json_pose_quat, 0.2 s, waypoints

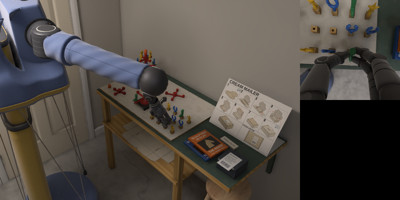R 634 -383 61, 38 2 -92, 18 -98 5, 7, tips 0 -14 177, 15 17 178, -15 15 178. Base. Camera -224 -1682 1300, 42 71 -57, 86 -51 -1
{"arm": {"position": [0.634, -0.383, 0.061], "rotation": [0.010, 0.977, 0.092, 0.194], "gripper": 0.007, "thumb": [0.000, -0.014, 0.177], "index": [0.015, 0.017, 0.178], "middle": [-0.015, 0.015, 0.178]}, "base": [0.000, 0.000, 0.000]}

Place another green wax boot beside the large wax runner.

{"arm": {"position": [0.623, -0.381, 0.084], "rotation": [0.015, 0.977, 0.087, 0.192], "gripper": 0.000, "thumb": [0.000, -0.002, 0.171], "index": [0.015, 0.007, 0.174], "middle": [-0.015, 0.008, 0.175]}, "base": [0.000, 0.000, 0.001]}
